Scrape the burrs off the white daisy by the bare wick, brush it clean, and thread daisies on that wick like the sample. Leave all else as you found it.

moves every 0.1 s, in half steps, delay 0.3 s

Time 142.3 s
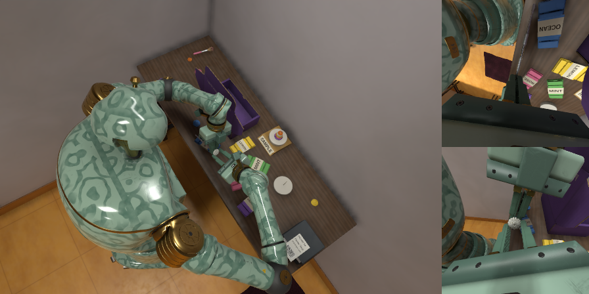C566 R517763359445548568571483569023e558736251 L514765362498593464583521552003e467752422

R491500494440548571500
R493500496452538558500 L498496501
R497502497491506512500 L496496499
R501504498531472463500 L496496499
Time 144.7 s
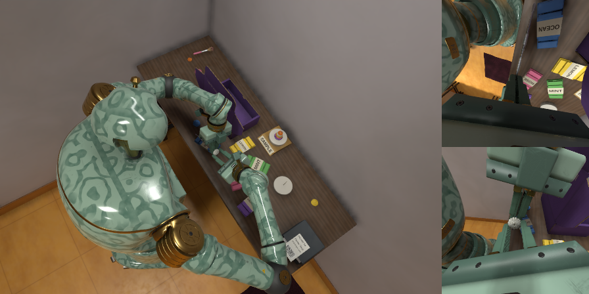C566 R516763359445548568570483569023e558736251 L514765362498594466583521552003e468749424

R491500494442550572500e512470501 L499496502
R493500496451542560500 L498496501
R495500497470524536500
hold
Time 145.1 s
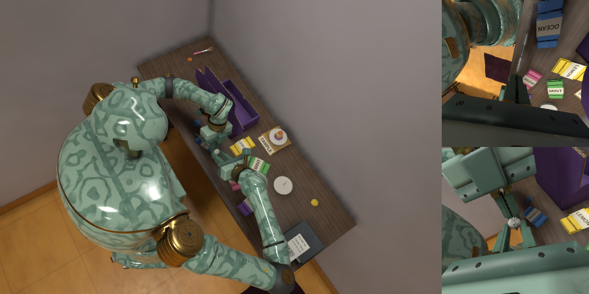C566 R516763359446548569583546533023e560731251 L514765362498594465583521551003e468749424

R497502497497500503500
hold
hold
R499502498498500499500 L485506519
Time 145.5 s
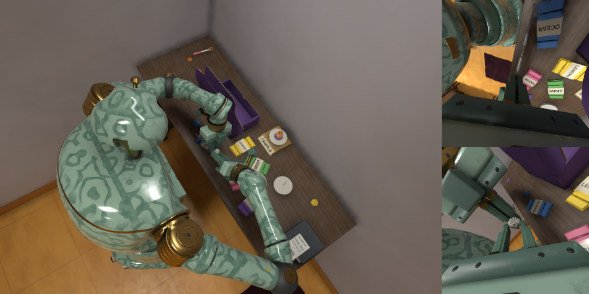C566 R515763358446548568576562517023e561730251 L513765362498594465583521551003e468749424

L468512541502496501500
L453492568506480508500
L446464589510462515500e443438576
L443452599513450520500e435420580
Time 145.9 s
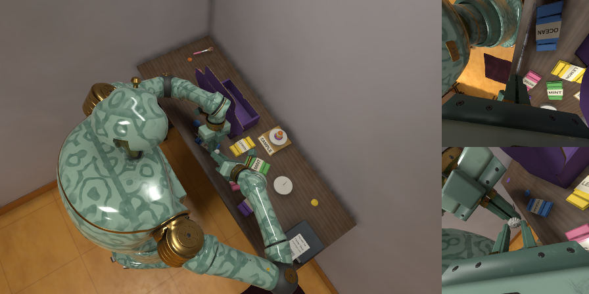C566 R515763358445549568576562516023e561730251 L510766366498594466583521553003e463750427

L444452603515446521500
L447456606515442521500
L448460610516440519500
L450466613518440517500
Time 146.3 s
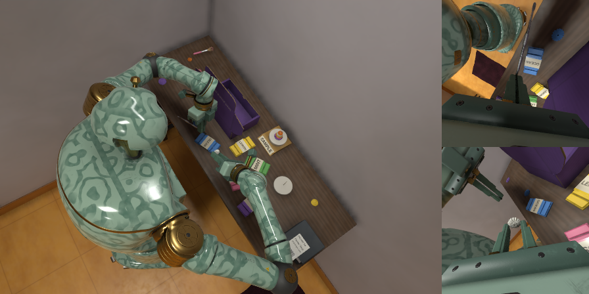C566 R515763358445549568576562516023e561729251 L500759384498596473561523576003e453739440

L452472613519440515500
L457478617517440513500
L458486621518442511500
L461496624518444509500
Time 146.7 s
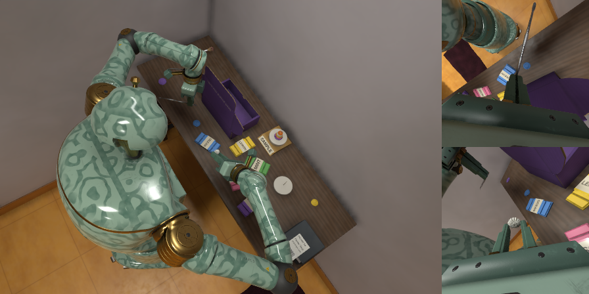C566 R515763358445549568576562516023e561729251 L489751409495598483519518597003e434721451

L465506623519446507500
L470516622517450507500
L474526621515458506500
L479536619512470503500
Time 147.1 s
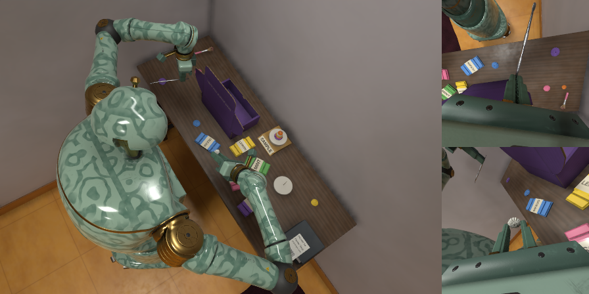C566 R515763358446549568576562516023e561729251 L481749435494600493475506597003e416712452

L484546616508480500500
L487556610506490500500
L493564606
L496572600502500501500
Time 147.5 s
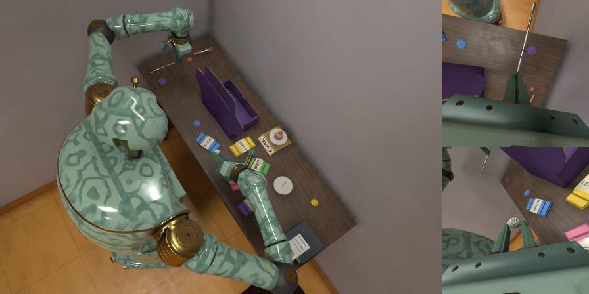C566 R515763358446549568576562516023e561729251 L476757464492600499448497585003e409714451

L500580595
L503588590
L505592582
L505588567
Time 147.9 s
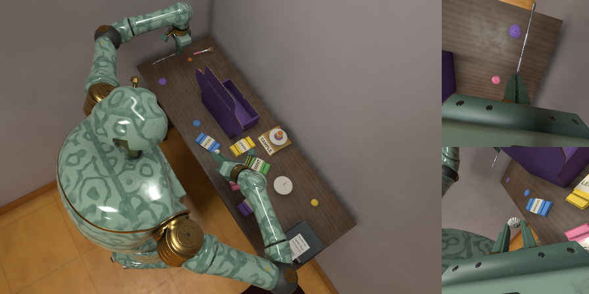C566 R515763358446549568577562516023e561729251 L475772487492600499446496584003e417721451

L507580553
L505566536
L503548519
L502526509
